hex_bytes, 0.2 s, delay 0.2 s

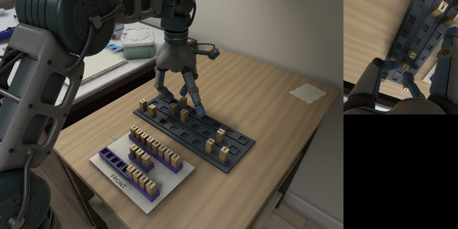R 4 416 584, -1 100 0, -88 -1 -48, 21, tips 0 -20 158, 124 0 138, 0 20 157, -124 0 138. Base. Camera 499, -2 65 76, 100 3 0

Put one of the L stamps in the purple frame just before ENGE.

7E07C28377F7817734DE4800800800800800800800800800800800800800800800
